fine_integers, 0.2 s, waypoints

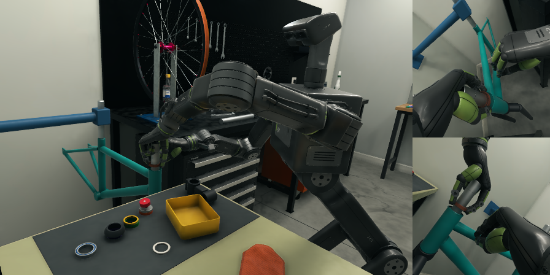R 527 -94 17, 62 36 -70, 61 33 72, 0, tips 14 41 124, 21 51 126, 4 50 125, -12 51 122, -28 53 109. L 523 -8 49, -2 0 -100, -82 58 2, 32, tips 17 -23 124, 25 -68 125, 6 -71 125, -10 -40 59, -21 -40 54. Base. Camera 414 896 414, -6 -96 -28, -100 4 6
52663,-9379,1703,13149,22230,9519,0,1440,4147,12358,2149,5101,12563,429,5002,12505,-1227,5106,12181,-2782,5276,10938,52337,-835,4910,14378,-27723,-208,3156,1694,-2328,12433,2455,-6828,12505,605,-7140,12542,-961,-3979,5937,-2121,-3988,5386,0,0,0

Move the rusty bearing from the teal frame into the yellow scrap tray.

52623,-9368,1717,13143,22226,9514,0,1455,4357,12295,2071,4811,12457,435,4935,12472,-1227,5125,12180,-2758,5352,10938,52523,-729,6648,14455,-27835,-164,1702,1867,-6117,10919,2150,-5010,11897,541,-5197,11790,-967,-4035,5762,-2099,-4039,5283,-11,-5,2
